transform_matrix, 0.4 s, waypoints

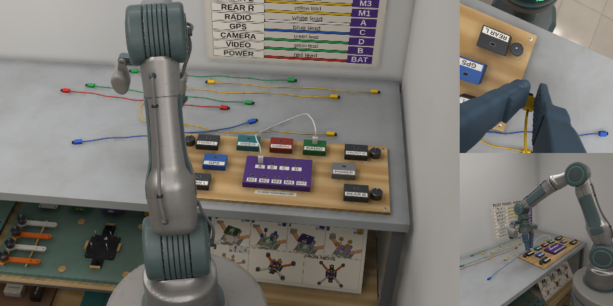R 459 -35 903, -20 15 -97, 31 95 8, 10. Base. Camera -881 94 1964, 74 -17 -65, -24 -97 -3
matrix: -0.930 0.312 -0.196 0.459 0.286 0.947 0.150 -0.035 0.232 0.083 -0.969 0.903; gripper: 0.010
base: 0.000 0.000 0.000

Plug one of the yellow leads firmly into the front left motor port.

matrix: -0.946 0.267 0.182 0.486 0.276 0.961 0.022 -0.122 -0.169 0.071 -0.983 0.903; gripper: 0.000
